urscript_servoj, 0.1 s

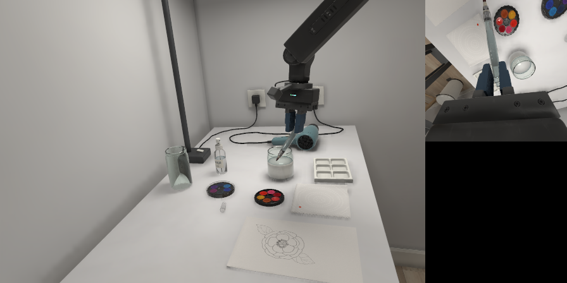R joints 8 26 107 13 43 91, 420 -76 192, 10 14 -98, 95 -31 5, 14. Camera 346 717 457, 34 -88 -34, -94 -32 -12
servoj([0.1331, 0.4478, 1.8664, 0.2245, 0.7572, 1.5857])
rq_move(218)

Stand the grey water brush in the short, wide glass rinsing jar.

servoj([0.1313, 0.4513, 1.8576, 0.1845, 0.7657, 1.6093])
rq_move(254)
